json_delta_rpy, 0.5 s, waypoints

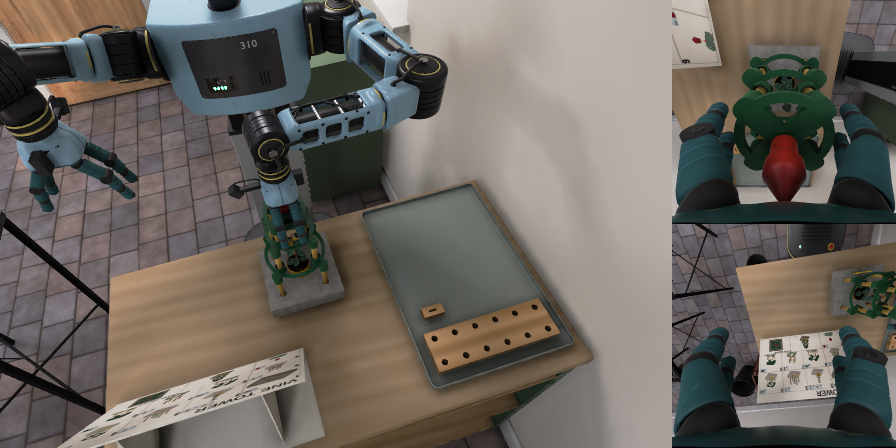R 443 -251 445, 0 0 -100, 0 100 0, 112, tips 19 -66 131, 19 66 131, -19 66 131, -19 -66 131. L 422 54 263, 0 0 -100, -99 -12 0, 112, tips 19 66 131, 19 -66 131, -19 -66 131, -19 66 131. Base. Camera 960 114 951, -59 4 -81, 16 99 -6

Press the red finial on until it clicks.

{"right": {"position": {"x": -0.8, "y": 0.1, "z": 0.3}, "thumb": {"thumb_x": 0.0, "thumb_y": 0.1, "thumb_z": 0.0}, "index": {"index_x": 0.0, "index_y": -0.1, "index_z": 0.0}, "middle": {"middle_x": 0.0, "middle_y": -0.1, "middle_z": 0.0}, "ring": {"ring_x": 0.0, "ring_y": 0.1, "ring_z": 0.0}}, "left": {"position": {"x": -0.8, "y": -0.1, "z": -24.1}, "rotation": {"roll": -0.1, "pitch": -0.1, "yaw": 0.0}, "thumb": {"thumb_x": 0.0, "thumb_y": -0.3, "thumb_z": 0.3}, "index": {"index_x": 0.0, "index_y": 0.4, "index_z": -0.4}, "middle": {"middle_x": 0.0, "middle_y": -0.4, "middle_z": -0.1}, "ring": {"ring_x": 0.0, "ring_y": 0.3, "ring_z": -0.1}}}
